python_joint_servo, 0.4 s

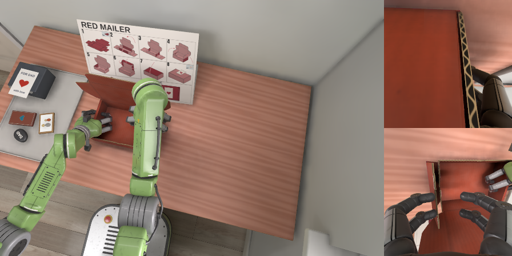R joints -3 6 43 68 125 155 35, 538 -130 137, 1 17 -99, 5 98 17, 43, tips 18 -30 130, 18 29 131, -18 29 131, -18 -29 131. L joints -17 -5 9 95 150 67 88, 572 87 19, 67 -4 -74, 6 100 0, 7, tips 18 13 129, 18 -9 126, -18 -8 126, -18 13 131. Torso joints 724. Base. Camera 289 -316 981, 29 4 -96, 15 -99 1
right.servo_j([-0.054, 0.099, 0.756, 1.185, 2.183, 2.700, 0.607])
right.gripper.move(0.043)
right.move_thumb(0.018, -0.030, 0.130)
right.move_index(0.018, 0.029, 0.131)
right.move_middle(-0.018, 0.029, 0.131)
right.move_ring(-0.018, -0.029, 0.131)
left.servo_j([-0.303, -0.089, 0.150, 1.655, 2.626, 1.177, 1.540])
left.gripper.move(0.007)
left.move_thumb(0.018, 0.013, 0.129)
left.move_index(0.018, -0.009, 0.126)
left.move_middle(-0.018, -0.008, 0.126)
left.move_ring(-0.018, 0.013, 0.131)
torso.move(0.724)
base.move(0.000, 0.000, 0.000)

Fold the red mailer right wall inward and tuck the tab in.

right.servo_j([0.216, 0.073, 0.816, 1.087, 2.335, 2.684, 0.402])
right.move_thumb(0.018, -0.029, 0.130)
left.servo_j([-0.308, -0.086, 0.119, 1.664, 2.623, 1.128, 1.579])
left.gripper.move(0.000)
left.move_thumb(0.018, 0.009, 0.127)
left.move_index(0.018, -0.009, 0.125)
left.move_middle(-0.018, 0.005, 0.116)
left.move_ring(-0.019, 0.000, 0.124)
